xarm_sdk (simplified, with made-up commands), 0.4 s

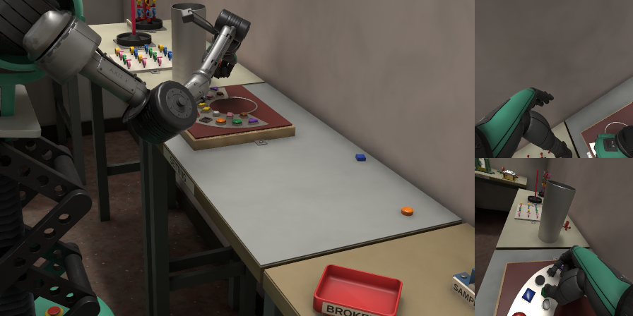R 485 111 64, -30 20 -93, 50 86 3, 15, tips 15 26 125, 15 67 125, 6 43 74, -10 40 66, -22 39 59. L 587 119 371, 0 0 -100, -100 0 0, 96, tips 15 12 123, 21 -106 124, 4 -106 125, -13 -107 122, -28 -104 102. Base. Camera -35 -1288 563, 37 83 -42, 92 -39 3
right.set_servo_cartesian([485.1, 110.9, 63.8, 178.3, -21.2, 150.4])
right.set_gripper_position(130)
right.move_thumb(15.3, 25.7, 124.6)
right.move_index(15.0, 67.5, 125.1)
right.move_middle(6.5, 43.4, 74.0)
right.move_ring(-9.7, 40.4, 65.9)
right.move_little(-21.7, 38.9, 59.3)
left.set_servo_cartesian([587.5, 118.9, 370.6, 180.0, 0.0, -90.0])
left.set_gripper_position(850)
left.move_thumb(15.1, 12.0, 123.1)
left.move_index(21.1, -105.7, 124.2)
left.move_middle(4.0, -106.2, 125.3)
left.move_ring(-12.5, -106.9, 121.5)
left.move_little(-28.1, -104.4, 102.2)
base.move(0.0, 0.0, 0.0)

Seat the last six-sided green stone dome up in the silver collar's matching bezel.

right.set_servo_cartesian([479.2, 95.8, 64.0, 178.5, -34.0, 140.3])
right.set_gripper_position(132)
right.move_thumb(15.3, 25.6, 124.9)
right.move_index(14.8, 67.7, 125.1)
right.move_ring(-9.7, 40.4, 66.1)
right.move_little(-21.5, 38.9, 59.3)
left.set_servo_cartesian([587.2, 118.7, 370.5, 180.0, 0.0, -90.0])
